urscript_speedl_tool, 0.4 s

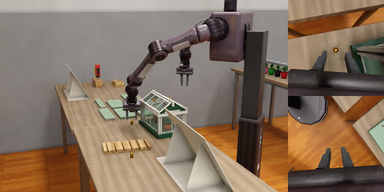R 283 520 2288, 0 100 0, -95 0 30, 26. L -83 676 2025, -2 93 37, 100 0 6, 46. Base. Camera 732, 0 26 97, 100 1 0

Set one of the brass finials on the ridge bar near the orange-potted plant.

speedl(in_tool([0.000, 0.000, 0.000, 0.00, 0.00, 0.00]), a=5) # right
rq_move(195) # right
speedl(in_tool([0.004, 0.000, 0.065, -0.01, 0.00, 0.00]), a=5) # left
rq_move(149) # left
set_base([0.000, 0.000, 0.000])
